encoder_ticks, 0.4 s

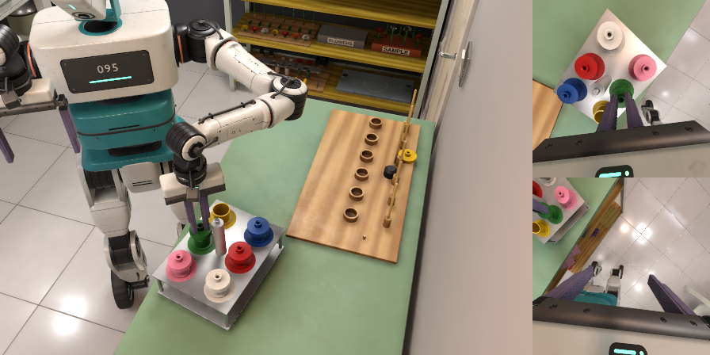R joints 130 41 -95 113 -54 98 -107, 341 -151 316, 0 0 -100, 0 -100 0, 128. L joints 85 34 -76 95 87 -101 66, 481 156 145, 0 1 -100, 11 -99 -1, 17. Torso joints 399. Base. Camera 1232 155 1055, -68 14 -72, 21 98 -1
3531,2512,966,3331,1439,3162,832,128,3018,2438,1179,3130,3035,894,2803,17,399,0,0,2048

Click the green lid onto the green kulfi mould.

3531,2512,966,3331,1439,3162,832,128,3002,2440,1172,3134,3021,909,2802,11,399,0,0,2048
